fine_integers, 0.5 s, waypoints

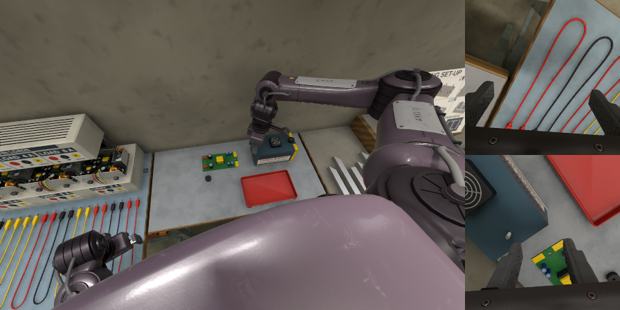R 458 -284 155, 1 0 -100, -71 70 0, 46. L 278 289 132, 10 15 -98, -18 97 13, 110. Base. Camera 117 -28 747, 49 -21 -85, -39 -92 0
45774,-28447,15539,-12059,28917,9,4642,27807,28925,13212,-2641,30050,2196,11000,0,0,0

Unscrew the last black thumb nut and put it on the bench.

45421,-39782,19057,1781,31377,67,4642,27801,28914,13229,-2640,30056,2201,11000,-2,-4,-5
